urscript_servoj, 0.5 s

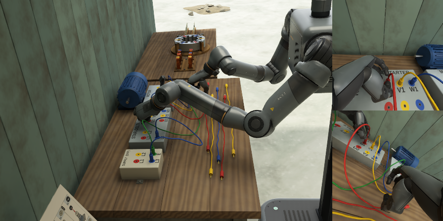R joints 10 23 -32 124 -4 -92 49, 515 -139 78, 4 1 -100, 99 -17 3, 15, tips 17 25 108, 26 69 109, 6 44 75, -13 40 66. L joints 38 14 -25 79 29 -60 61, 714 26 81, 3 -64 -77, -97 -21 14, 5, tips 17 -31 108, 25 -62 109, 6 -44 75, -13 -40 66. Torso joints 649. Base. Camera 405 1353 814, 15 -87 -47, -99 -12 -10
servoj([0.1796, 0.3943, -0.5598, 2.1603, -0.0635, -1.6135, 0.8550]) # right
rq_move(215) # right
set_thumb([0.017, 0.025, 0.108]) # right
set_index([0.026, 0.069, 0.109]) # right
set_middle([0.006, 0.044, 0.075]) # right
set_ring([-0.013, 0.040, 0.066]) # right
servoj([0.6551, 0.2475, -0.4295, 1.3856, 0.5057, -1.0457, 1.0723]) # left
rq_move(242) # left
set_thumb([0.017, -0.031, 0.108]) # left
set_index([0.025, -0.062, 0.109]) # left
set_middle([0.006, -0.044, 0.075]) # left
set_ring([-0.013, -0.040, 0.066]) # left
set_torso([0.649])
set_base([0.000, 0.000, 0.0000])

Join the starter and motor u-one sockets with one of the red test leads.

servoj([0.2874, 0.5176, -0.5832, 2.2408, -0.0965, -1.7602, 0.7237]) # right
rq_move(227) # right
set_thumb([0.017, 0.029, 0.107]) # right
set_index([0.026, 0.065, 0.109]) # right
set_middle([0.006, 0.044, 0.074]) # right
set_ring([-0.013, 0.040, 0.065]) # right
servoj([0.6555, 0.2464, -0.4308, 1.3850, 0.5037, -1.0455, 1.0736]) # left
rq_move(241) # left
set_middle([0.006, -0.043, 0.075]) # left
set_base([0.000, 0.000, -0.0003])
